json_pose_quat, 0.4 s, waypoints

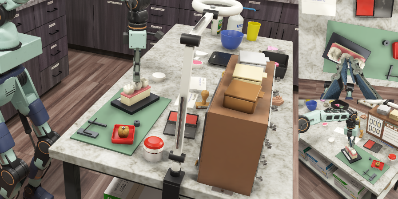R 661 6 125, 3 -2 -100, 44 -90 3, 7. Base. Camera 1164 -1109 701, -33 81 -48, 92 40 5
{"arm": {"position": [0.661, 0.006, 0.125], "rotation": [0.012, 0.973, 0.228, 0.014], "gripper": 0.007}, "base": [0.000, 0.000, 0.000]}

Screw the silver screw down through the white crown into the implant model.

{"arm": {"position": [0.661, 0.007, 0.124], "rotation": [0.009, 0.973, 0.228, 0.012], "gripper": 0.020}}
